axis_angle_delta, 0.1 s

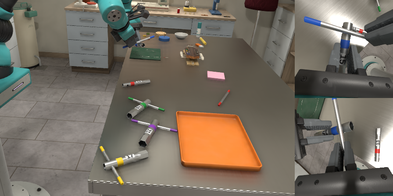R 635 191 165, 26 59 -77, 66 -69 -31, 7. L 642 258 150, 46 -50 -73, -74 -67 0, 18. Camera 847 -890 497, -10 88 -47, 99 15 6

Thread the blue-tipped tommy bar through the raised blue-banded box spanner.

right position: -0.1 -0.1 0.0; gripper: 0.0
left position: 0.0 0.0 0.0; gripper: 0.0
